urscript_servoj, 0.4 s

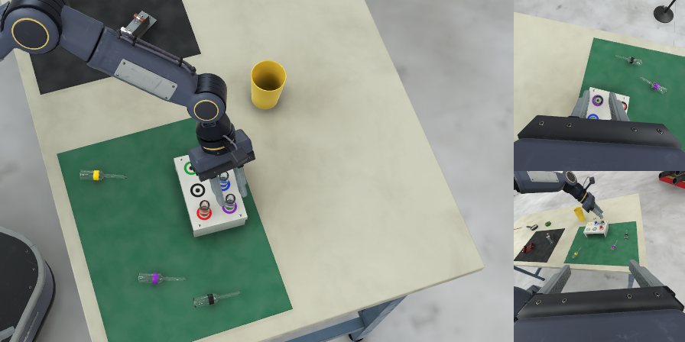R joints -8 -5 -2 127 47 35 100, 394 -79 290, 43 70 -56, 77 -61 -18, 110. L joints 17 49 5 61 6 50 115, 677 288 127, 38 -37 -85, -70 -71 0, 35. Torso joints 520. Camera 806 -263 1597, -6 38 -92, 94 33 8
servoj([-0.1347, -0.0796, -0.0300, 2.2192, 0.8203, 0.6086, 1.7540]) # right
rq_move(0) # right
servoj([0.2950, 0.8467, 0.0946, 1.0582, 0.0987, 0.8760, 1.9986]) # left
rq_move(173) # left
set_torso([0.520])

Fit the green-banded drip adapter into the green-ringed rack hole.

servoj([0.3121, 0.8829, 0.0961, 1.0710, 0.1076, 0.8293, 1.9730]) # left
